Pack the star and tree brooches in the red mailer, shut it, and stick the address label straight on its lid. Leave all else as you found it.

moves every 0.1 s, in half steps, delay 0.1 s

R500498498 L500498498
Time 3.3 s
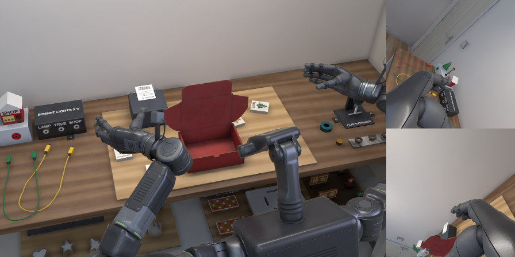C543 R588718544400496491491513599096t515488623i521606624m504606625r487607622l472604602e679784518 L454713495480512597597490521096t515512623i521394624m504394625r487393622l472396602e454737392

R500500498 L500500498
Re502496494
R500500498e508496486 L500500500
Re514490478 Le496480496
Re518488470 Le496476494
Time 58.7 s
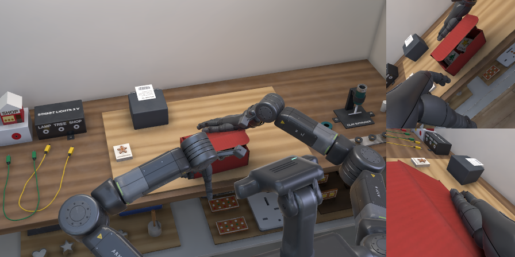C543 R524780534479596482425496565030t557604574i527643596m504654602r482645597l460623585e616751484 L505759476502599486511486402096t524506625i524393624m506391625r490460571l478461566e439729423

Rt500499500 Lt492506498r500499495l502500494
Rt501500500 L502498500r500499496l501500498
Rt499500500 L512492502496498500500
R500498496498500500500t499501500 L530484508492496500500
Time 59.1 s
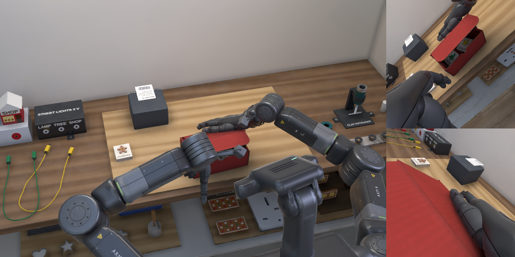C543 R524780534479596482425496565030t556603575i527643596m504654602r482645597l460623585e616751484 L506759476502599486511486402096t516512623i524394624m506394626r490460566l479461560e440728424

R502500494 L554472516484494498500
R502502494496502500500 L576462526478492498500e582454556
R504504494496502500500 L580462536476492496500e588438548
R502502494496502500500 L568472542480492498500
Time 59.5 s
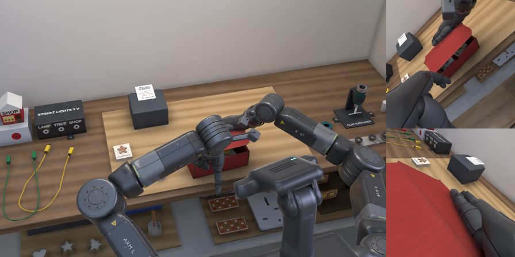C543 R524780533479596479425498566029t555604575i527643596m504654602r482645597l460623585e616752484 L519753480504596473515473405096t516512623i524394624m506394626r490460566l479461560e453720433

R502500494496500500500t501500500 L542488542488494498500
R500500494 L522502536494498498500
L506514526500500498500
Rt497501500 L500522516506500500500
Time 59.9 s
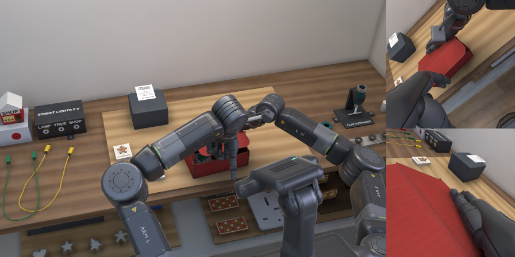C543 R525780532479595477425499566030t557604574i527643596m504654602r482645597l460623585e616752484 L525752488506594467517466407096t516512623i524394624m506394626r490460566l479461560e462718438

Rt496502500 L498526508510500502500
Rt497501500 L498526504514500502500
L496528502516500502500m500498499
Rt502499500 L496528502516500502500m500497499
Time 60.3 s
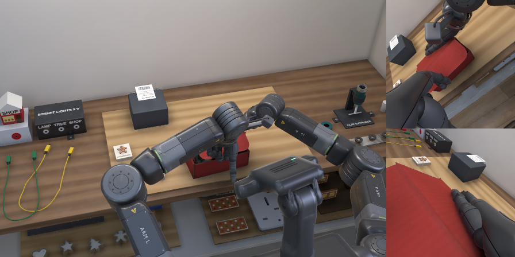C543 R525781532479595477425499566028t553605574i527643596m504654602r482645597l460623585e616752484 L524758490505597475517474405096t516512623i524394624m506396626r490460566l479461560e460721438

Rt503499500 L496526502516500504500
Rt503499500 L496524504518500504500m500496499
L498520502516500502500
Rt501499500 L498516502512500500500m500496499
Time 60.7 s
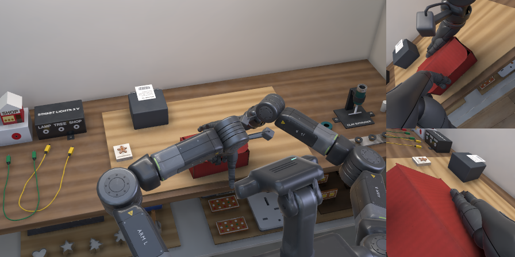C543 R525780532479595477425499566029t556604574i527643596m504654602r482645597l460623585e616752484 L524763491502599485518485403096t515512623i524394624m506395625r490460566l479461560e457723437

hold
L498502500m500496500
hold
Rt501500500
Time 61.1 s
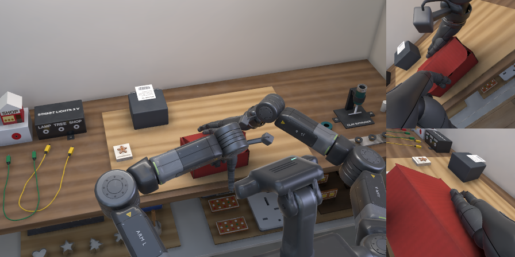C543 R525781532479595477425499566030t556604574i527643596m504654602r482645597l460623585e616752484 L524764491503599488518487402096t515512623i524394624m506394626r490460566l479461560e457724436

Rt501500500 L500498498
L500500498502500500500m500497499
L498502500504500502500
L498508504508500502500
L496514508512500502500
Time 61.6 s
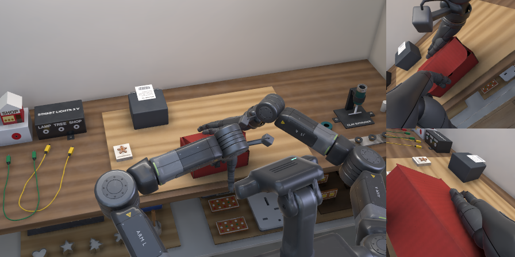C543 R525780532479595477425499566030t557604574i527643596m504654602r482645597l460623585e616752484 L523765492502599490518490402096t515512623i524394624m506394625r490460566l479461560e456724436

Rt499500500 L494516510514500502500
L494514514514500502500
L492510518512500502500m500497499
Rt499500501 L492508522512500502500
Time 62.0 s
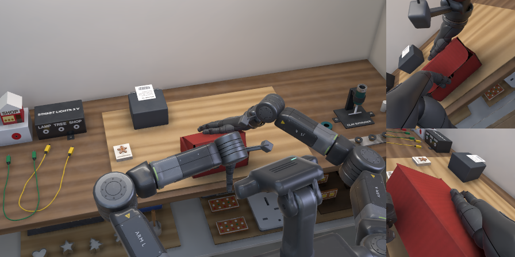C543 R525780532479595477425499566030t555604574i527643596m504654602r482645597l460623585e616752484 L522768495500600499518499402096t515512623i524394624m506394625r490460566l479461560e455726436

L492506520512500502500
L494504516
L494500510506500502500
L496498506
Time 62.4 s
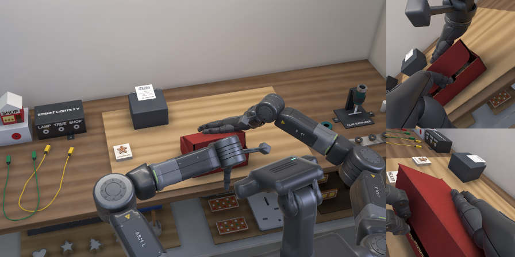C543 R525780532479595477425499566029t554604574i527643596m504654602r482645597l460623585e616752484 L521770499499600504518505402096t515512623i524394624m506394625r490460566l479461560e455727436

Rt501500500 L498498502502500500500
hold
Rt501499500
Rt501499500
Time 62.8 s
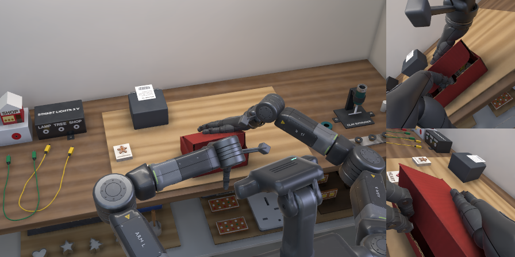C543 R525780532479595477425499566029t555604574i527643596m504654602r482645597l460623585e616752484 L521770499499600505518505402096t515512623i524394624m506394625r490460566l479461560e455727436

R500502498504500502500 L500498500502500500500
R498504498508500502500t500500501 L498500500506500500500
R498508498516500506500t503499501 L496502498510502502500m500497500
R498514500524500508500t500500501 L492504496512502502500
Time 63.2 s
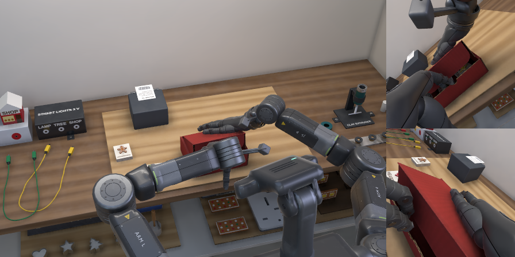C543 R524781533477596482425495566030t556604574i527643596m504654602r482645597l460623585e618753483 L521770500499600509518509402096t515512623i524394624m507394625r490460566l479461560e454727436

R498520502532500510500 L488504490514502502500
R498522506536500510500t500499500 L486502482512502502500
R498522506536500512500t502499500 L478496466512502502500
R496522506536500512500t501499500 L466492452510504502500
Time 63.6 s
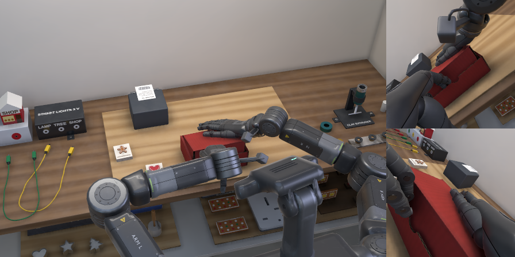C543 R524785535471596503427476563030t556604574i527643596m504654602r482645597l460623585e624758481 L518771497497599517516517403096t515512623i524394624m506392625r490460566l479461560e450728433

R496520506536500512500t500500501 L456490440510508502500m500500499
R494518506536500510500t499500500 L448488434512508502500m500502500
R496514506530500508500 L454488442510508500500
R496510506522500506500 L466490458508506500500
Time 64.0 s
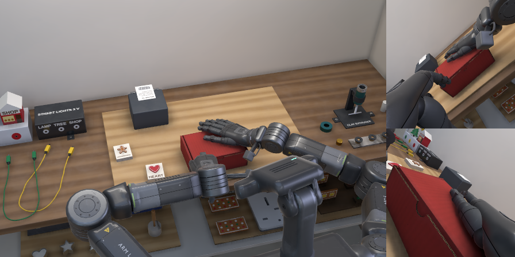C543 R523788537464590523429457556029t555604574i527643596m504654602r482645597l460623585e628763479 L509769486497597524511525404096t515512623i524394624m506393625r490460566l479461560e438728423

R498506502514500504500t499500501 L480494476m500501500
Rt500500501
hold
Rt499500500
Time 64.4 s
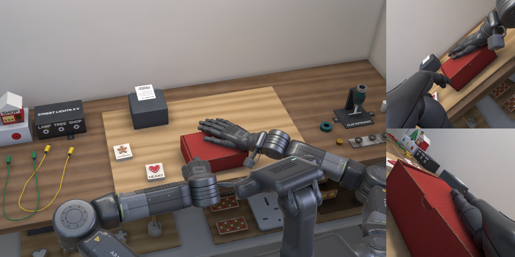C543 R522788538462588529430453553029t555604574i527643596m504654602r482645597l460623585e628765478 L507768483498596526510526404096t515512623i524394624m506394625r490460566l479461560e435729419

Rt500499500
hold
Rt499500501
Rt502499501
Rt500500501 L502496500
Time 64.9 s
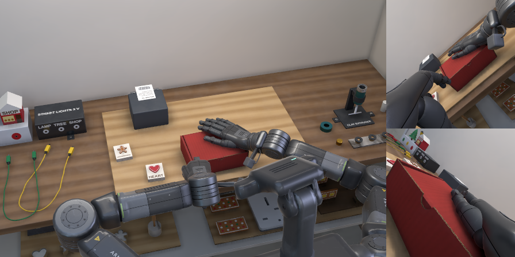C543 R523788538462588528430453554029t554604574i527643596m504654602r482645597l460623585e628765478 L507768483498597526510526404096t515512623i524394624m506394625r490460566l479461560e435729419

Rt498501501
Rt497501500 L500498500
Rt498500500
hold
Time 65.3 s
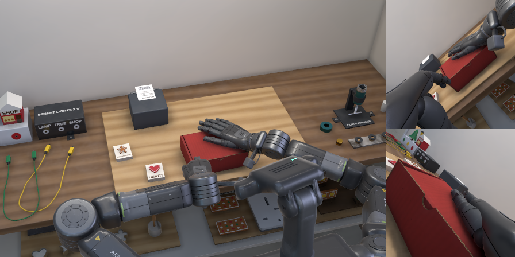C543 R522788538462588529430453553028t553605574i527643596m504654602r482645597l460623585e628765478 L507768483498597526510526404096t515512623i524394624m506394625r490460566l479461560e435729419

R500500500t499500501 L496498498t500497501i500508501m500504500
R500490498t500500501 L482494496498496496500t500491501i500514501m500510500
R502476496500498500500t499500501 L458490494496492492500t500488501i500515501m500513500
R506456490498496502500t498500500 L426486492494486484500t499488500i500513500m500513500
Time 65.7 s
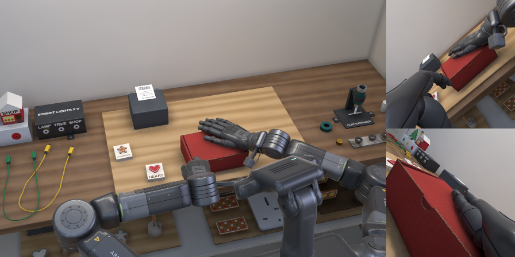C543 R523788538463588528430453554029t552605575i527643596m504654602r482645597l460623585e628764478 L505768483499597525512525404088t516506625i524405625m506400625r490460566l479461560e433729416

R506442474492494504500t503499500 L402484488492482480500t499489500i500513500m500512500
R498446446484488506500t505499500 L388482485490478476500t500488500i500505500m500512500
R486456422478482508500 L384482485490478474500t500494500i500505500m500505500e452508400
R478466410474480508500 L382482485490476474500t500495500m500505500
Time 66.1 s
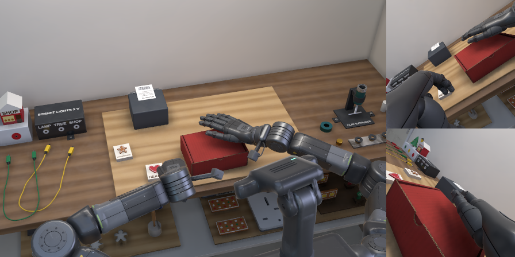C543 R523778531459589520428455553029t555604575i527643596m504654602r482645597l460623585e632760478 L486765481509598520526517405060t515492625i524417625m506416625r490460566l479461560e423732399

R476470414474480508500t501500499 L386482485490476476500t500496500m500503500
R482480434480484506500 L392482488490478478500t500495500i500502500l500500499
R488486458486490504500t500500499 L408486490492482480500t500501500i500501500m500501500
L434488492494488486500t500498500i500502500m500501500
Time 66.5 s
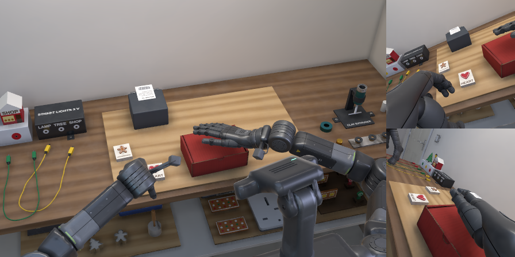C543 R519774516453588502424459550030t556604574i527643596m504654602r482645597l460623585e632759478 L465762478523596516542505410052t515487624i524420625m506419625r490460566l479461560e418734384

L460492494496492492500t500500499i500499500
Lt500499500i500499500
Rt500500501 L496496498500498500500i500499500
hold
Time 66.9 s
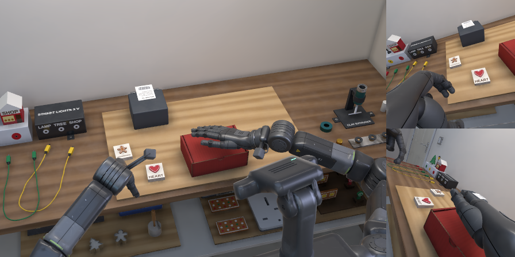C543 R518773515453588499424460550030t556604574i527643596m504654602r482645597l460623585e632758479 L458761477527595515547501412052t515487624i524420625m506420625r490460566l479461559e417734381

R502498498
hold
hold
Rt501500500 L504498500
R504500500
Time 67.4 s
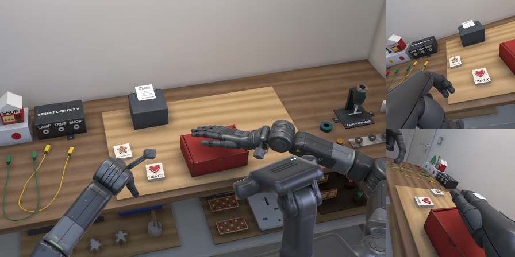C543 R518773515453588499424460550030t556604575i527643596m504654602r482645597l460623585e632758478 L458761477527595515547501412052t515487624i524420625m506420625r490460566l479461559e417734381

hold
hold
Rt498501500
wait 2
Rt501500500 B502501496
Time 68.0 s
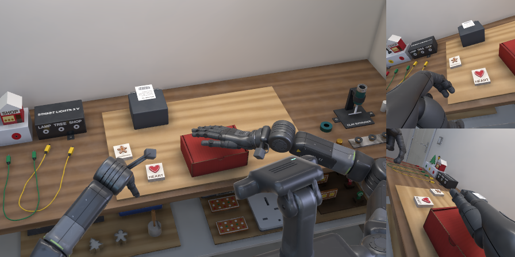C543 R518773515453588499424460551030t556604575i527643596m504654602r482645597l460623585e632759478 L458761477527595515547501412052t515487624i524420625m506420625r490460566l479461559e418734381

B505505487
B509509475
Rt499500500 B514513463
Rt498501500 B519516452
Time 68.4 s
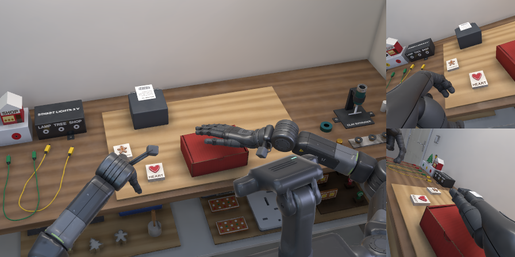C543 R523773518453588502426460554030t557603574i527643596m504654602r482645597l460623585e635759476 L460761484527595514542501409052t515487624i524420625m506420625r490460566l479461559e414734393

B523520442
Rt500501500 B525522435
Rt500500499 B528524429
Rt501500500 B529525425
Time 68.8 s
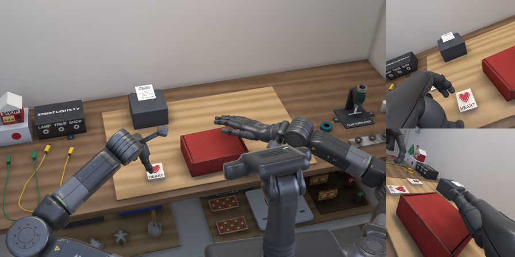C543 R538774529454588510437460567030t556604574i527643596m504654602r482645597l460623585e642759467 L471761506530595509526501403052t515487624i524420625m506420625r490460566l479461559e410734427

Rt499500500 B531526421
B531526421
B530526423
B529525426
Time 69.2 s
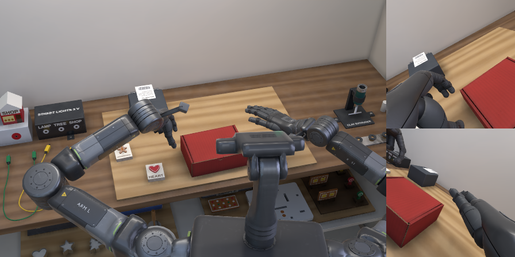C543 R561774539458588520454460579030t557603574i527643596m504654602r482645597l460623585e648759454 L491761532531595502503501400052t515487624i524420625m506420625r490460566l479461559e413734469

Rt498501500 B527523432
Rt499500500 B524521439
Rt501500500 B520518447
Rt501500500 B516514457
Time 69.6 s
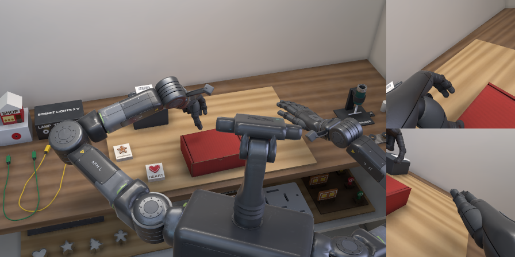C543 R582774543462588528470460587029t555604574i527643596m504654602r482645597l460623585e650759443 L511761550531595496483501401052t515487624i524420625m506420625r490460566l479461559e422734501

B512511468
B507507480
Rt501499500
hold
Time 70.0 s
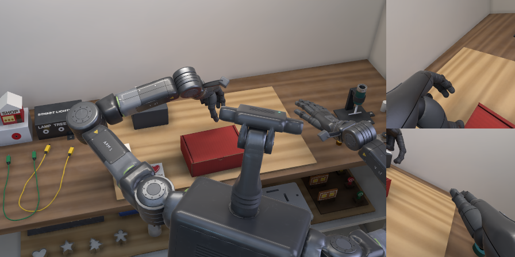C543 R592774543465588531478460589029t556604574i527643596m504654602r482645597l460623585e651759438 L522761556530595493475501403052t515487624i524420625m506420625r490460566l479461559e427734512

Rt499500500
hold
Rt499501500
hold
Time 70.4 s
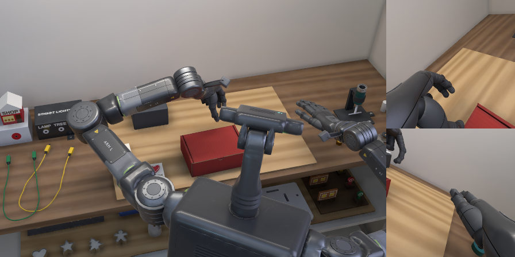C543 R591773542465588531478460589030t555604574i527643596m504654602r482645597l460623585e651759439 L521761555530595493475501403052t515487624i524420625m506420625r490460566l479461559e427734512

hold
hold
R496496494500498502500t501500500 L488496506498498498500
R490496490498498504500 L472494518494494498500
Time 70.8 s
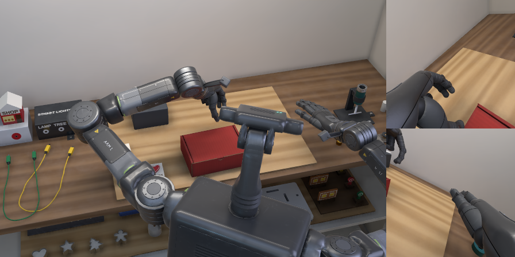C543 R591773542464588531478460589029t556604574i527643596m504654602r482645597l460623585e651759439 L521761556530595493475501403052t515487624i524420625m506420625r490460566l479461559e426734512

R478496484496494506500 L446490538488488494500
R466494478494492508500 L424488552482482492500
R454492470494488512500t498500501 L406486562478476490500
R446492464492486516500 L398486564476474488500
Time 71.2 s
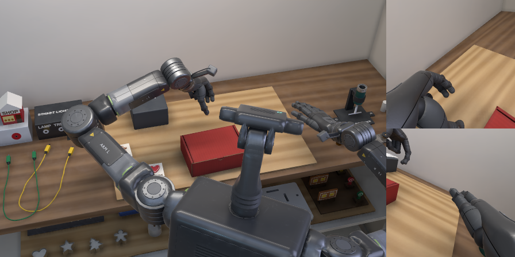C543 R585773538458587526475462589030t557603574i527643596m504654602r482645597l460623585e650759439 L508759565536592486486491401052t515487624i524420625m506420625r490460566l479461559e422736508

R440492460490486518500 L396484564474474488500
R438492460490486518500t499501500 L396486562474474488500
R438490460490484518500t501500500 L396486560474474488500
R440492460490484518500t500500499 L396488560474474488500e504492504
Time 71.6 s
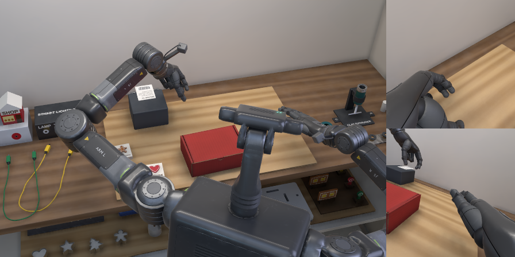C543 R573771531446583516471464589030t556604575i527643596m504654602r482645597l460623585e649761440 L488757577547585478501474403052t515487624i524420625m506420625r490460566l479461559e419736505

R442492460490484518500 L396490560474472488500e510490508
R446492462490486518500 L398492558476474488500e516488512
R454492468492488516500 L402498554478474488500
R462494474494490512500 L410504550480478490500
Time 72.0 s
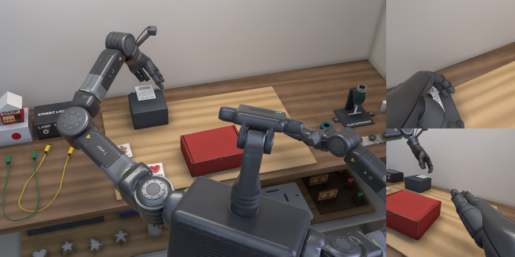C543 R562770523436577505466467588030t555604574i527643596m504654602r482645597l460623585e648764441 L468755589559576473515458411052t515487624i524420625m506420625r490460566l479461559e422734508

R474496480496494508500 L434506536486484492500
R484496486498496504500 L456506524490488496500
R494496492498498502500 L480502510
L494498502
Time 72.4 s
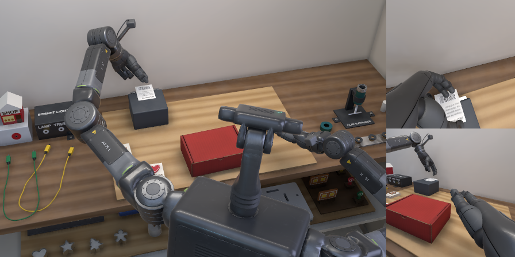C543 R558770521434575501465467588030t555604574i527643596m504654602r482645597l460623585e647765442 L458757594564572473520450416052t515487624i524420625m506420625r490460566l479461559e426733511

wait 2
R500498498
L500498500
L498500504
L496506510
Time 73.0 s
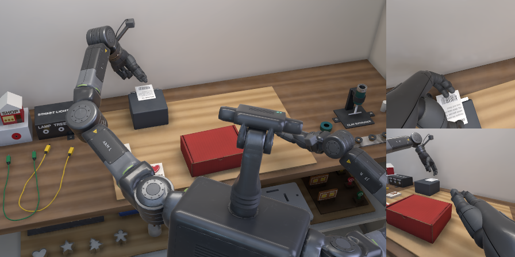C543 R557769521433575501465468588030t555604574i527643596m504654602r482645597l460623585e647765442 L458757595564572473520450416052t515487624i524420625m506420625r490460566l479461559e427733512

L496512516
L496518516
L496522510
L498526502
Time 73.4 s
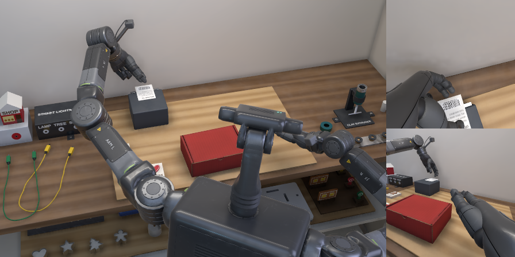C543 R558769521433575501465468588030t555604574i527643596m504654602r482645597l460623585e647765442 L457761598564572473520450416052t515487624i524420625m506420625r490460566l479461559e430734514

L500526498
L502526498
L502526498
L502522498
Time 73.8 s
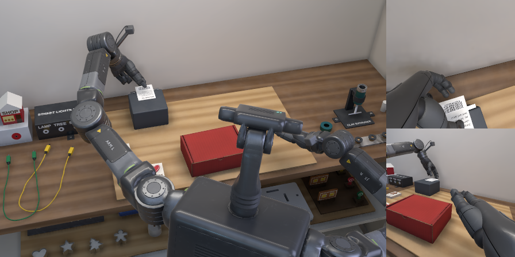C543 R557769521433575501465468588030t555604574i527643596m504654602r482645597l460623585e647765442 L457767599564572473520450416052t515487624i524420625m506420625r490460566l479461559e429736513

L500516496
L500508496
hold
hold
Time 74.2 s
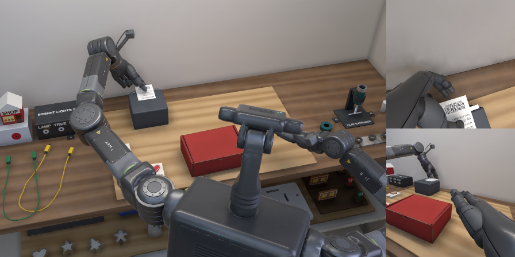C543 R558769521433575501465468588030t555604574i527643596m504654602r482645597l460623585e647765442 L457769598564572473520450416052t515487624i524420625m506420625r490460566l479461559e428737513

hold
hold
hold
L502496496
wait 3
Lt500494500i500506500m500505500
Lt500489500i500511500m500511500
Lt500496500i500502500m500502500
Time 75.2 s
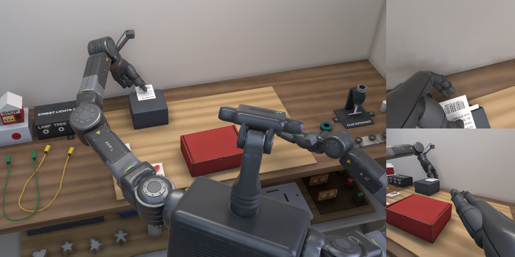C543 R558769521433575501465468588030t555604574i527643596m504654602r482645597l460623585e647765442 L457769598564572473520450416042t515482625i524425625m506425625r490460566l479461559e428737513

Lt501487497i499506499m500506498r500500498l500500499
Lt500498500i500503500m500503500r499500500l500500501
Lt500497500r500500501
Li501503500m500503501r500500501
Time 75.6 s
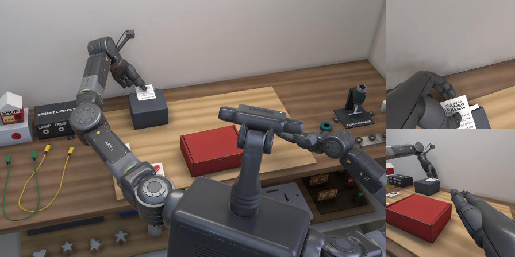C543 R558769521433575501465468588030t555604574i527643596m504654602r482645597l460623585e647765442 L457769598564572473520450416031t515475624i524430625m506430625r490460566l478461560e428737513

Lt500491498i500504499m500504499r500500499l501500499
Lt500499500i500501500m500501500r500500499l501500500
Lt500495499i499502500m500503499l501500499
L502496496t500504501i500499501m500499501r500500501l500500501
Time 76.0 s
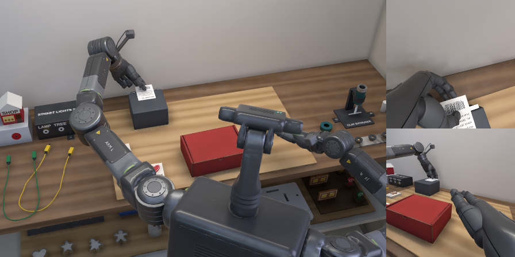C543 R558769521433575501465468588030t555604574i527643596m504654602r482645597l460623585e647765442 L457769598564572473520450416023t515471623i523433625m506433625r490460565l479461559e428737513

hold
L502496494
hold
Ll500500499
hold
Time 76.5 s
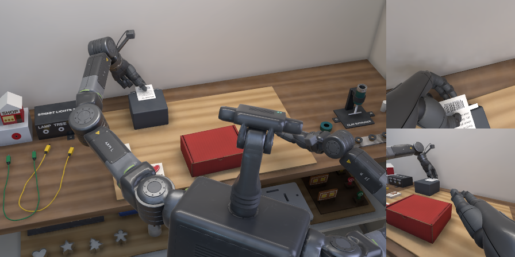C543 R558769521433575501465468588030t555604574i527643596m504654602r482645597l460623585e647765442 L457769598564572473520450416028t515475624i524432626m506432625r490460566l478461559e427737512

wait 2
L502496496t500496500i500506500m500505500
L502494496
L500492496t500496500i500506500m500506500
L500490496500500498500t500496501i500506500m500506500
